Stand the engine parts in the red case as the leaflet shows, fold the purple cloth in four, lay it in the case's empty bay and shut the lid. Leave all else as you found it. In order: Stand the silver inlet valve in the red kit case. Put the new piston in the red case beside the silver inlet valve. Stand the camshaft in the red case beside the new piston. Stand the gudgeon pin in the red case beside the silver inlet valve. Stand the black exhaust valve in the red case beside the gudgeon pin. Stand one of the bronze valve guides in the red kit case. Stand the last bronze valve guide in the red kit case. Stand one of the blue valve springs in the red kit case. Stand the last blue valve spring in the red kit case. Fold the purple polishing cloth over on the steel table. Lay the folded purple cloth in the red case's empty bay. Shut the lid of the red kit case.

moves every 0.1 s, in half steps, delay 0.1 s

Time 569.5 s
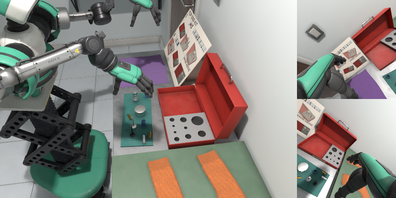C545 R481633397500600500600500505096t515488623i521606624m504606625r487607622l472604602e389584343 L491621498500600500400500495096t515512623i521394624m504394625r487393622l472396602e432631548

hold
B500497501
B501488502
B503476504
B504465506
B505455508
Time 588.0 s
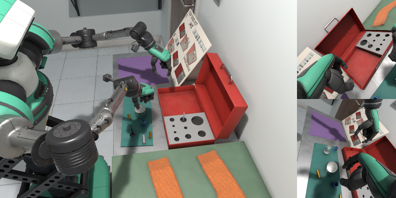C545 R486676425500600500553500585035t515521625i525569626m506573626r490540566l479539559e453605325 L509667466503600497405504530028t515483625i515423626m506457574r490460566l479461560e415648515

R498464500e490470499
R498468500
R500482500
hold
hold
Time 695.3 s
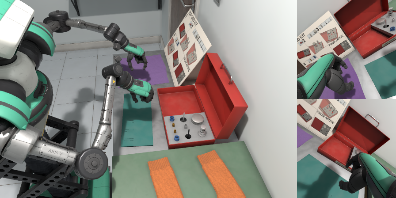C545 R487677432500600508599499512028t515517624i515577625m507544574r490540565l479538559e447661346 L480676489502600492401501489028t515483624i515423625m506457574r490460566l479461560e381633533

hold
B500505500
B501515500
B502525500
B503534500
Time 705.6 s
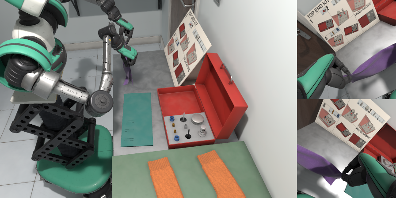C545 R468677496484598506598516512000t515537625i518550625m507545563r490543556l478542551e444661412 L462676552486599490402485490000t515465624i517450625m506455563r490457556l478458551e372623599

R566520507498500514500e520470504 L566520505498500514500e577580475
R564518507500500514500e530452501 L564518505500500514500
R566520506501500512500e526456505 L564522505501500512500t502478492
R564526505499500512500e514472518 L562530505499500512500
R560534507498500514500e507484527 L560536505500500514500
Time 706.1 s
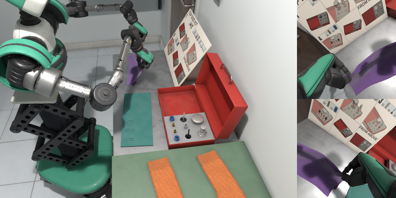C545 R486683498471596504595529512000t515537625i518550625m507545563r490543556l478542551e449654414 L479683554473596489405472490000t515465624i517450625m506455563r490457556l478458551e393644592

R554542506500502514500 L556540504500500514500
R550548506500502514500 L550546506498500514500
R544552505498500514500 L544552505498500514500
R536556504498500518500 L536558504500500516500
R530556503498500518500 L528556503500498516500
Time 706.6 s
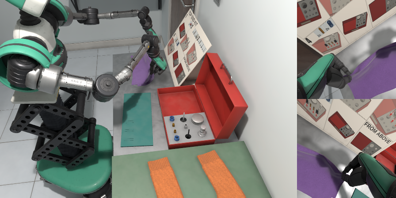C545 R500695500457590503590542511000t515537625i518550625m507545563r490543556l478542551e450650424 L493695556459590487410458491000t515465624i517450625m506455563r490457556l478458551e410650581

R516536502499500510500 L514536502501498510500
R504512500 L504512502
hold
hold
hold
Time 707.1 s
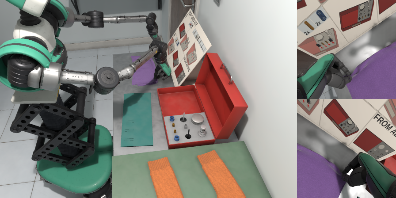C545 R503703500449586502586550510000t515537625i518550625m507545563r490543556l478542551e450649432 L497702556452586487414450490000t515465624i517450625m506455563r490457556l478458551e416652575

hold
hold
R500500498 L502500500
hold
R500500500
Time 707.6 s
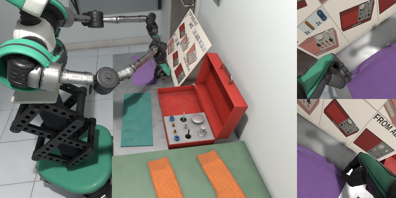C545 R503703500450586502586550510000t515537625i518550625m507545563r490543556l478542551e450649432 L497703556452587487414450490000t515465624i517450625m506455563r490457556l478458551e416652575

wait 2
R500498500t502523491i503479490 L500498502t502479492i504520491
R500496500t502512495i501491495m500499503r500499502l501499502 L500496500t501489496i501508496m500500502r500501502l501501502
R500494500t500493499i498512500m500500506r500499504l500499503 L500494500t500507500i499487501m500500506r500501504
R500492500t501481500i498525501m500498508r500498508l501498507 L500492500t500517500i498475500m500503509r500502509l501502507
R502488500t501477501i498527500m500499508l501498506 L502488500t500521500i499476500m500501505r500501505l501502506
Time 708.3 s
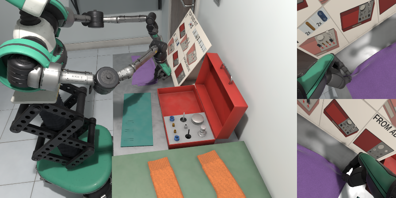C545 R503702500450586502586550510000t514537624i517552625m507544566r490542558l478541553e450649432 L497702556452587487414451490000t515464624i517448625m506456565r490458557l479459552e416652575

R502480500500496500500t500484501i499519500r500500504 L502480498498504500500t500515500i499482499m500500502
R497468510505478493500i500506499r500500502l500499502 L491468491497524492500t500506500i500493500m500500502r500500502l500501502
R492460519510458485500t500499500r500500502 L478460483496542483500m500500504l500500502
R490470521510448481500i500499500l500500501 L472470479494552481500
R490486519510446481500 L470484476492554481500r500500502
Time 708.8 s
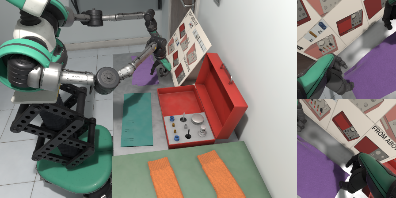C545 R503696502455589497586545526029t515516625i515577625m507543574r490540565l478539559e451648430 L496696555456589493410456505029t515484624i515423625m506457573r490459564l479461559e414650578

R492496519510446481500 L469496472492552479500r500501501
R494498521510448481500e500504484 L467498470494552479500
R493498523510448481500 L463500470494552481500
R493498523510448481500 L461498469492552481500
R491500523510448483500 L461500469492554481500
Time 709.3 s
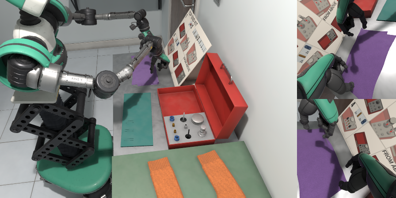C545 R502694507476596487567526569028t515516625i515577625m507543574r490540566l478539560e451649426 L488694548473596507418474552029t515484624i515423625m506457574r490460566l479461560e403651584

R491500523510446483500 L463500470492554481500e468494518
R491500523510446481500 L465502470494552481500
R491502523512448481500 L467502468494552481500
R493504529512448481500 L470504462492552481500
R491508541510448481500 L475508455492552481500
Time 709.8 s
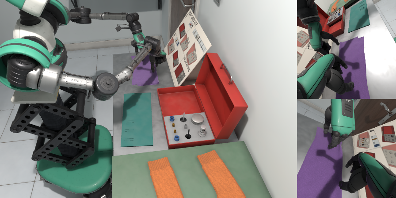C545 R501695514499600490528510596028t515516625i515577625m507543574r490540566l478539560e450651425 L479694539496599509451490586029t515484624i515423625m506457574r490460566l479461560e395651588

R489516557508450483500e495492542 L486516444494550481500
R489520565508456485500e496482552 L495522437494544483500
R493514542505474491500e498484534 L499516458497526490500
R498504514502490496500 L500504486498510496500
hold
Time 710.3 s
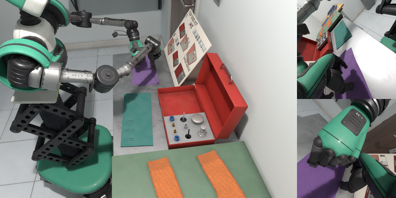C545 R499698528514599500489501599028t515516625i515577625m507543574r490540566l478539560e449649435 L476698526514599503488499599029t515484624i515423625m506457574r490460566l479461560e396656585

hold
L500500500
hold
R496510500500502500500 L498510502
R490528501500506500500e499506490 L489528507500504500500
